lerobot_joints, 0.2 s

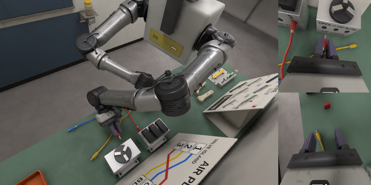R joints 73 4 -98 108 -65 69 -75, 219 110 71, -70 12 -70, 17 99 0, 56. L joints 92 6 -123 83 -104 107 158, 545 125 60, 14 78 -60, 99 -17 0, 13. Torso joints 328. Base. Camera 722 325 714, -50 -34 -80, -67 73 11
{"right_j1.pos": 73.4, "right_j2.pos": 4.3, "right_j3.pos": -98.5, "right_j4.pos": 107.9, "right_j5.pos": -65.1, "right_j6.pos": 69.3, "right_j7.pos": -74.7, "right_grip.pos": 59, "left_j1.pos": 92.3, "left_j2.pos": 6.1, "left_j3.pos": -123.0, "left_j4.pos": 83.0, "left_j5.pos": -103.9, "left_j6.pos": 106.7, "left_j7.pos": 157.6, "left_grip.pos": 14, "t1.pos": 327.7, "forward.pos": 0.0, "left.pos": 0.0, "turn_left.pos": 0.0}

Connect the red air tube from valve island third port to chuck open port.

{"right_j1.pos": 73.7, "right_j2.pos": 2.8, "right_j3.pos": -99.4, "right_j4.pos": 108.5, "right_j5.pos": -64.5, "right_j6.pos": 74.5, "right_j7.pos": -80.6, "right_grip.pos": 59, "left_j1.pos": 92.2, "left_j2.pos": 6.8, "left_j3.pos": -123.2, "left_j4.pos": 84.0, "left_j5.pos": -104.2, "left_j6.pos": 106.5, "left_j7.pos": 158.2, "left_grip.pos": 0, "t1.pos": 327.7, "forward.pos": 0.0, "left.pos": 0.0, "turn_left.pos": 0.0}
